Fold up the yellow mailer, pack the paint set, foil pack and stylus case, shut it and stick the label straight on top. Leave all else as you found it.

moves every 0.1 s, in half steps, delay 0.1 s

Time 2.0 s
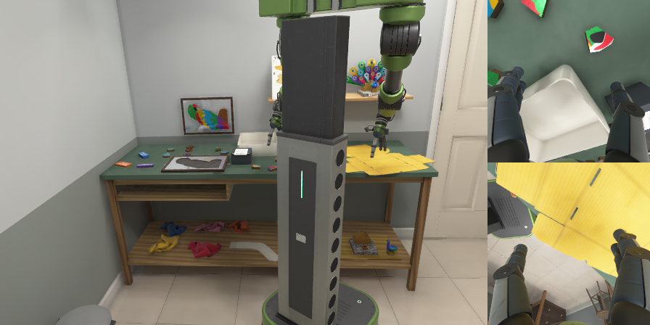C519 R677649696500600500567500574126t500425646i512574647m488574647e660566632 L545649771500600500433500426126t500575645i512426647m488426647e555577699

R499498496 L500498497
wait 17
R500500497503500500500t500501500i500499500m500499500 L506496498503502500500
R504510502515498493500t500509500i500491500m500491500 L536492506507514499500
R510520505528494487500t500512500i500488500m500488500 L570486514511528501500
R510522499537490482500t500511500i500489500m500489500 L598480517514536501500
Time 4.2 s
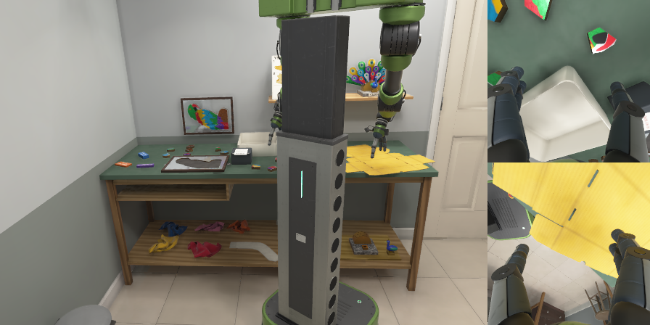C519 R677650697502600504567495574120t500430646i512568647m488568647e659568630 L548648772500600502430502429126t500575645i512426647m488426647e556577698

R508516491540488482500t500510499i500490499m500490499 L611478513517540501500
R503504476540486479500t500511500i500489500m500489500 L617476505516542500500
R498490460539484478500t500511500i500489500m500489500 L621472500516542500500
R491472440537482476500t500512500i500488500m500488500 L621472492514542501500
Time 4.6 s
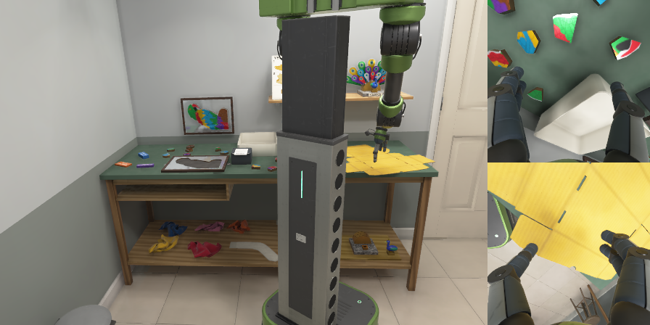C519 R679652696512595528559471575093t500444646i512554647m488554647e653581615 L568645775501599511415506448126t500575645i512426647m488426647e563580694

R484456422535482476500t500511497i500489496m500489496 L620470484514542501500
R478440406533482477500t500511492i500489491m500489491 L620468474511542501500
R474428399530482477500t500513486i500487485m500487485 L619468467511542501500
R476418397527482477500t500512487i500489488m500489488 L618466460511540501500
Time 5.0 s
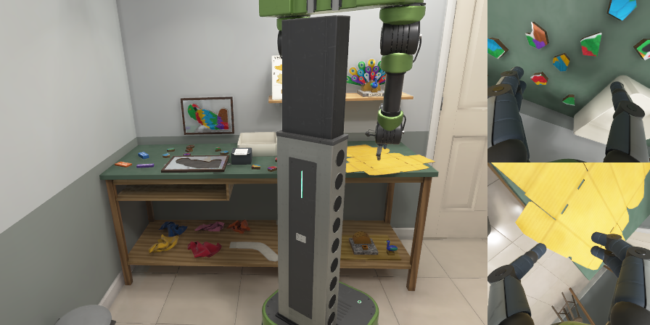C519 R676645683520585548545448573063t500459641i512539641m488539641e644593591 L589640773504598518404508472126t500575645i512426647m488426647e571582688

R474412401523484478500t500506498i500496499m500496499 L615468453510540502500
R475406406522486479500t500501497i500499497m500499497 L609466447508538501500
R477408414521490482500t500503498i500498498m500498498 L606466439508538501500
R485434442515494487500t500514493i500490495m500490495 L601464433508538501500
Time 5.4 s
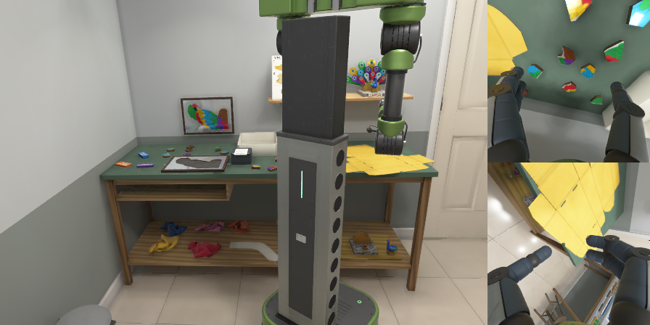C519 R672629666525574562531433567047t500467633i512531633m488531633e635596567 L609634765507597522400508496126t500575645i512426647m488426647e577584681

R493466470t500499500i500501500m500501500 L600464429508538501500
Rt500497499i500501499m500501499 L594464423507538502500
Rt500494500 L592464420507536502500
L585464415507536502500
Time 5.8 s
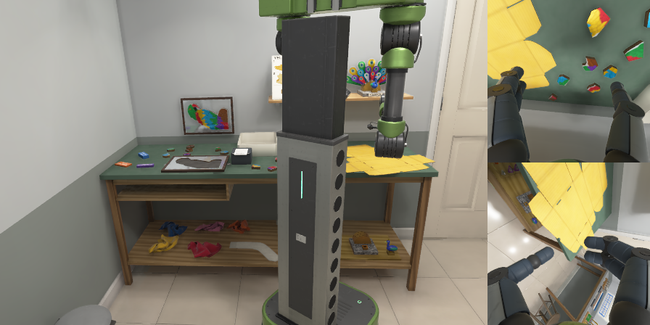C519 R671623661527570566526428564042t500470630i512529631m488529631e632596557 L626628753512596525402507519126t500575645i512426647m488426647e580587673

Ri500501500m500501500 L580462409508536501500
L574460405508538501500
L571460401508538501500
L567460399507538499500
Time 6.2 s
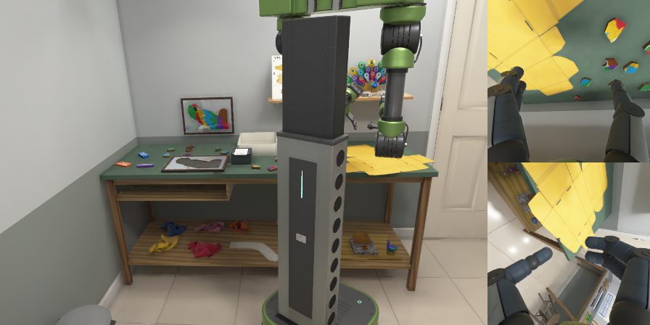C519 R671623661527570566527428564044t500469629i512530630m488530630e632596557 L642621735517595527410504543126t500575645i512426647m488426647e582589662

L561460396507538499500
L555458395509538498500
L548460399510536499500
L531472429507526499500
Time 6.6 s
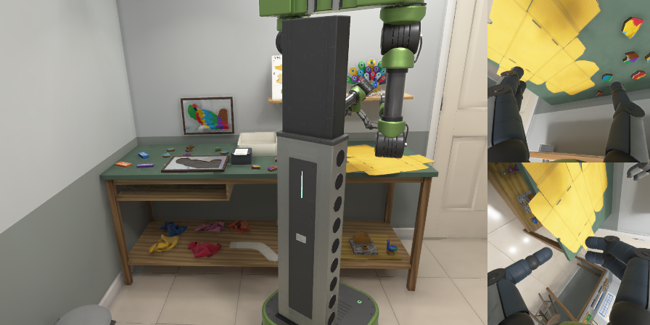C519 R671623661527570566527428564044t500469629i512530630m488530630e632596557 L653614717523593528422501563126t500575645i512426647m488426647e581591655

L515484461
hold
hold
hold
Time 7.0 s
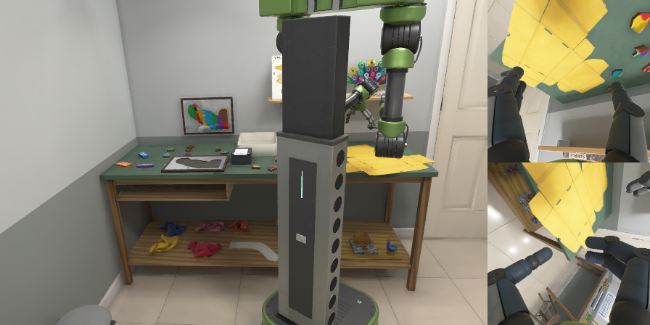C519 R671623661527570566527428564044t500469629i512530630m488530630e632596557 L655612712525593528426500567126t500575645i512426647m488426647e580591653

hold
hold
hold
R497498497 L497498497
R497498497
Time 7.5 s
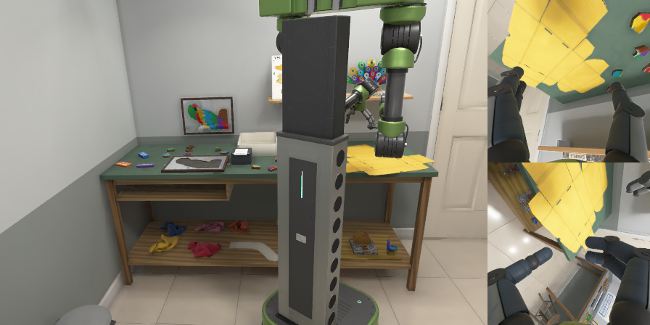C519 R671623661527570566527428564044t500469629i512530630m488530630e632596557 L655612713525593528426500567126t500575645i512426647m488426647e580591653

R497498497
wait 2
B500499501
L497498500 B501494505
B502488510
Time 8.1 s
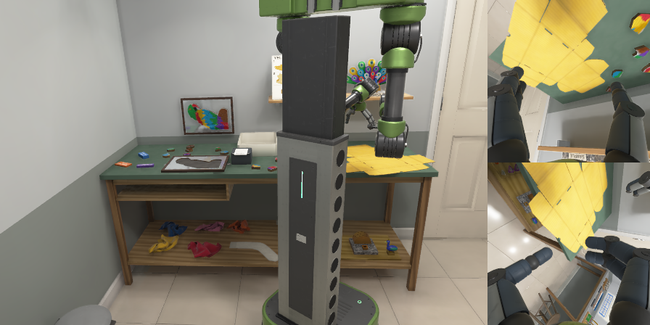C519 R671623661527570566526428565044t500469629i512530630m488530630e632596557 L655612712525593528426500567126t500575645i512426647m488426647e580592653

B502481515
B503475520
B504470525
B505464530
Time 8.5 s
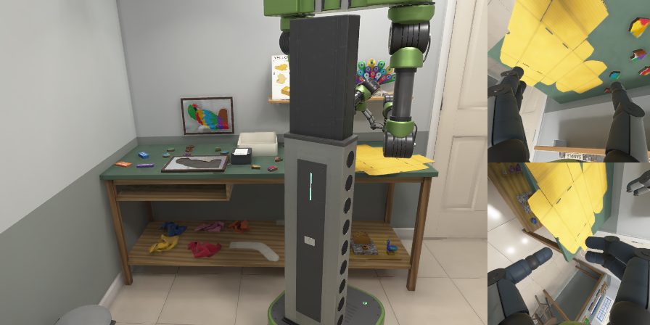C519 R674623660524570568523428566044t500469629i512530630m488530630e639596555 L655612711524593529422500563126t500575645i512426647m488426647e584592648

B506459535
B508454539
B508450542
B509446545
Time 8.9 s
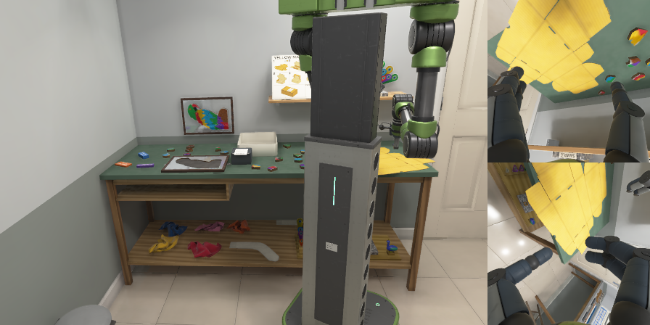C519 R682623660516570570515428568044t500469629i512530630m488530630e658596552 L657612709520593531416500554126t500575645i512426647m488426647e593592639

B509443548
B510439551
B511437553
B511435555
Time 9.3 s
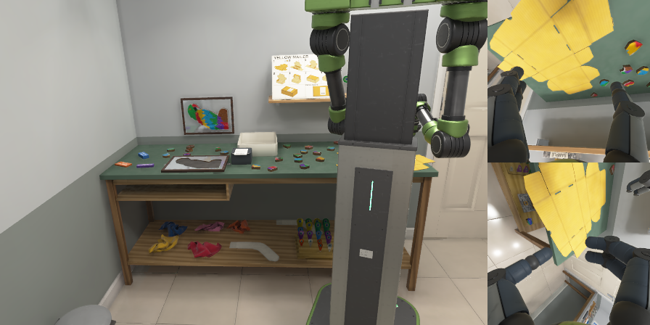C519 R693623661505570571505428570044t500469629i512530630m488530630e684596550 L661612705515593534409500541126t500575645i512426647m488426647e607592627

B511434556
B511433557
B512433557
B512433556
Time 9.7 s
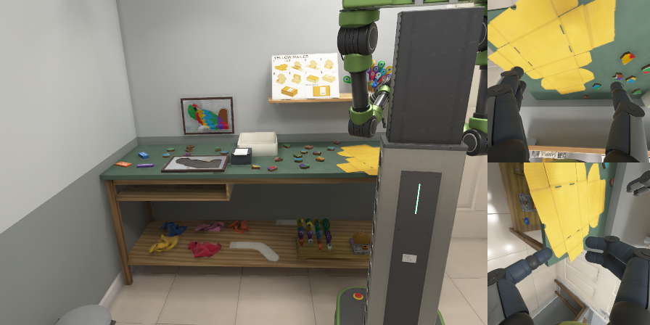C519 R704623664493570571493428569044t500469629i512530630m488530630e715596554 L666612702509593536403500524126t500575645i512426647m488426647e626591616

B511434555
B511435554
B511437553
B510440550
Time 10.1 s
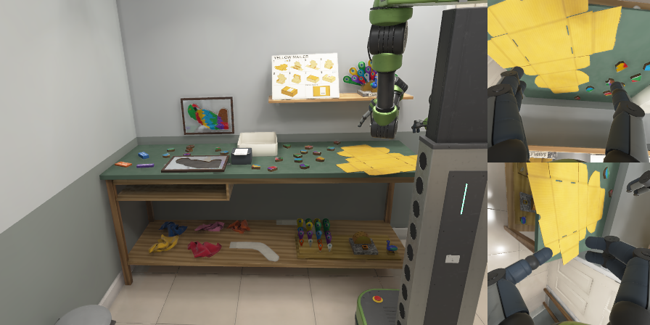C519 R716623669481570569482428567044t500469629i512530630m488530630e744596562 L671612700503593537400500508126t500575645i512426647m488426647e646591608

B509444547
B508448544
B508452541
B507456537
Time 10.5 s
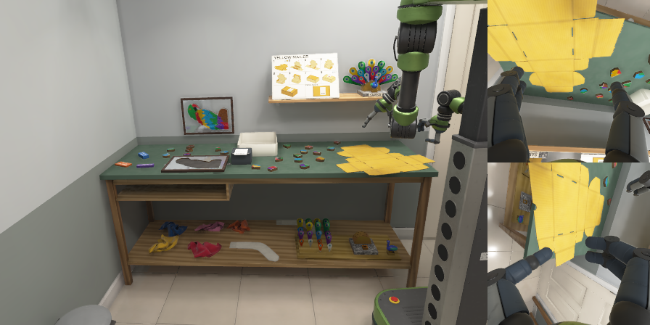C519 R725623675470570565471428564044t500469629i512530630m488530630e773596576 L676612699497593537400500492126t500575645i512426647m488426647e668592604

B506461533
B504466529
B504472524
B503478519
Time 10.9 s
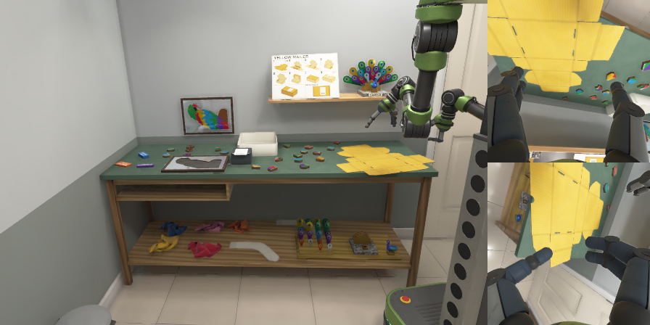C519 R729623679465570562466428561044t500469629i512530630m488530630e784596583 L679612699494593537401500484126t500575645i512426647m488426647e677592603

B502484513
B501490508
hold
hold
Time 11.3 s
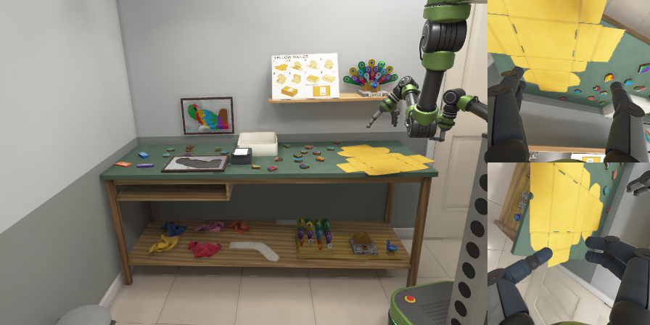C519 R731623681463570561464428560044t500469629i512530630m488530630e791596588 L680612699493593536402500480126t500575645i512426647m488426647e683592603

hold
R499502498 L497502497
R502514499e498514501 L502512499e501514502
R502530499e498530501 L502528499e501530502
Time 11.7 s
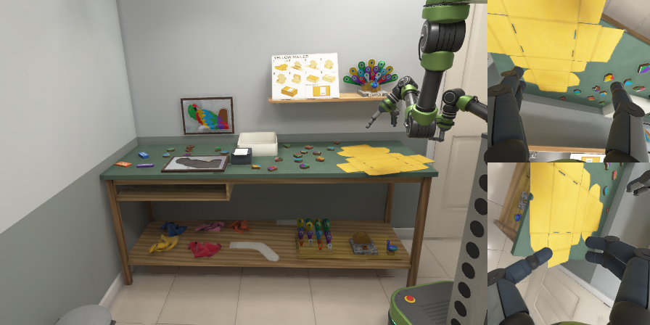C519 R730623680463570561464428560044t500469629i512530630m488530630e791596588 L679612698493593536402500480126t500575645i512426647m488426647e683592603

R502546499e500546500 L502546499e500544500
R500558497e502550499 L500558497e499550498
R499560498e502552499 L500560497e500552497
R499554498e500552500 L500556497e500552500
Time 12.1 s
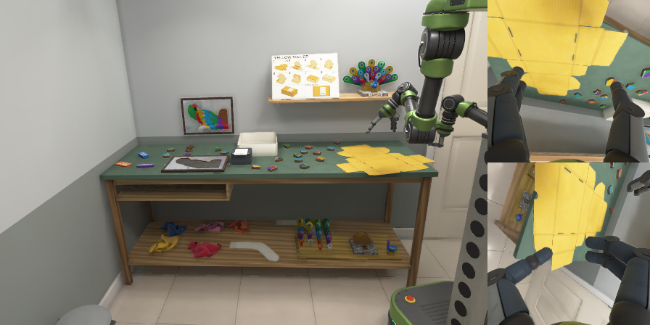C519 R731632681463570561464428560044t500469629i512530630m488530630e791602587 L679620698493593536402500480126t500575645i512426647m488426647e683598603

R500552497e500552500 L500552497e500552500
R500550497e498552501 L499550498e500552503
R500550497e498552501 L499548498e500552503
R500550497e498552501 L499550498e500552503
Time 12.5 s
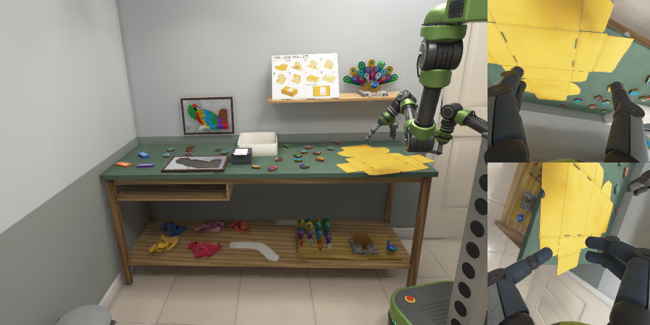C519 R731641680463570561464428560044t500469629i512530630m488530630e791611587 L679630698493593536402500480126t500575645i512426647m488426647e683607602

R500550497e498552501 L500550497e501552502
R500546497e498552501 L500546497e500552503
R500534497e497552505 L502534499e502548506
R499520498 L502518499
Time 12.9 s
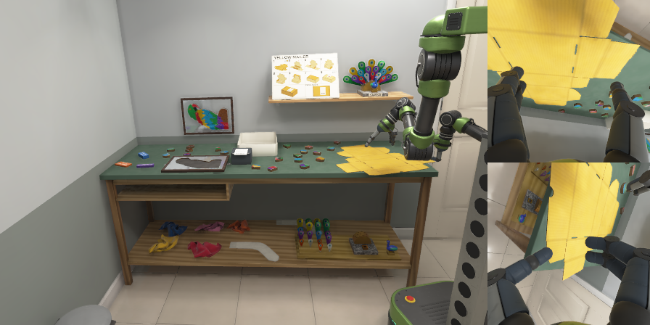C519 R731650680463570561464428560044t500469629i512530630m488530630e791620587 L679639698493593536402500480126t500575645i512426647m488426647e683616603

R500506500
hold
hold
hold
R470524502496510498500 L483512535489500499500
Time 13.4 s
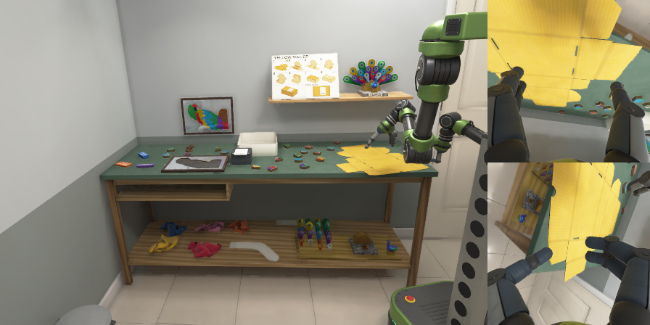C519 R731651680463570561464428560044t500469629i512530630m488530630e791624588 L680640698493593536402500480126t500575645i512426647m488426647e683620603

R440546506492518496500 L468526574476498497500
R428570514488526495500 L459542597465498496500
R436582517486528493500 L461556596461498494500
R459586516489522493500 L468570574461498494500
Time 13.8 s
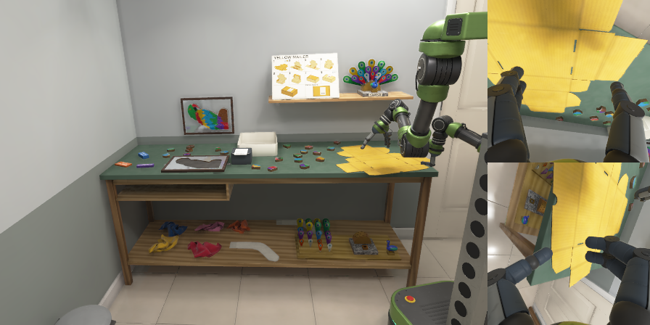C519 R723658682470573562468431565044t500469629i512530630m488530630e787625593 L676644708494597525402499479126t500575645i512426647m488426647e683615616

R479582512495514497500 L479580549464498494500
R493570511497506500500 L490594522475500498500
R498556507 L497602505
R500534503 L499584496497500500500
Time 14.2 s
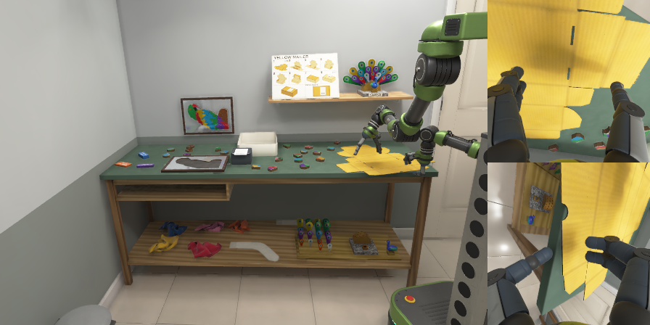C519 R718673685478576561474436572044t500469629i512530630m488530630e783625599 L671658719497600503402498479126t500575645i512426647m488426647e682603634

R500516500 L499556496
L500534497
L500526497
L502524499
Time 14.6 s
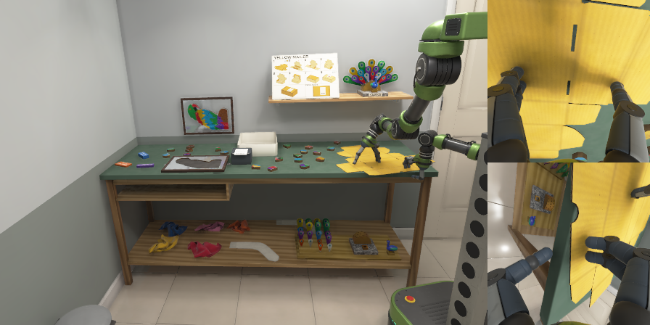C519 R718677685478577560474436572044t500469629i512530630m488530630e782625599 L671670718497600502402497479126t500575645i512426647m488426647e682602636

L500530494
L503528482i500503501
L507528465498502504500i500504502m500503501
L510526453
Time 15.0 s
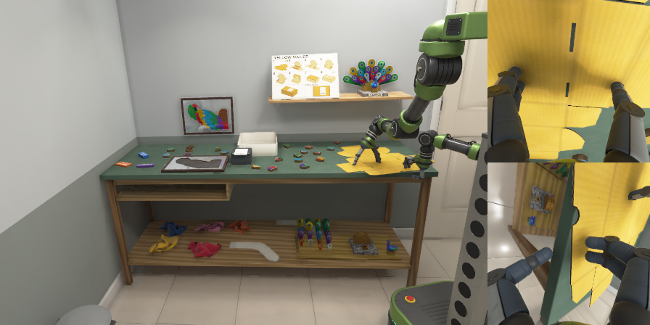C519 R718677685478576561474436572044t500469629i512530630m488530630e782625599 L671671719499600504402500479126t500576645i512423645m488424646e682602636

L509526445i500505503
L509526445497502505500i500506503m500504502
L507526452i500507503
L504526471495502504500i500508503m500505502
